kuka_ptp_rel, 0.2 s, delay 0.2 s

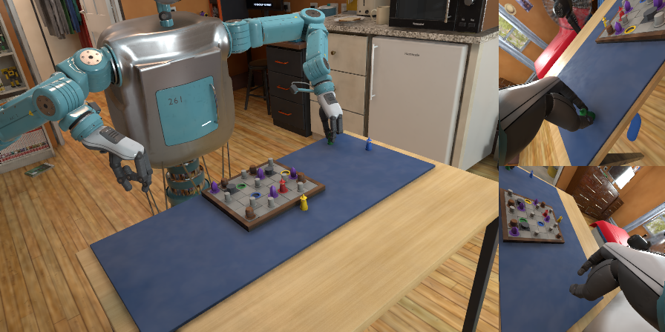R joints 64 69 -38 112 85 -72 -3, 511 -311 947, 0 0 -100, 79 62 0, 12, tips 15 28 124, 15 67 126, 7 43 74. L joints 102 87 -113 130 47 -43 47, 441 332 814, 0 0 -100, -97 24 0, 4, tips 15 -32 125, 16 -58 127, 6 -44 74. Torso joints 213. Base. Camera 1234 -482 1341, -74 47 -48, 58 81 -11

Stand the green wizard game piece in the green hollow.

R: GRIP(12.6)
L: PTP_REL {A1 0.42, A2 0.31, A3 0.50, A4 0.35, A5 1.00, A6 -0.59, A7 -0.68}
L: GRIP(0.3)
L: SET_thumb({thumb_x 0.0, thumb_y -2.7, thumb_z -0.2})
L: SET_index({index_x -0.1, index_y 1.9, index_z 0.1})
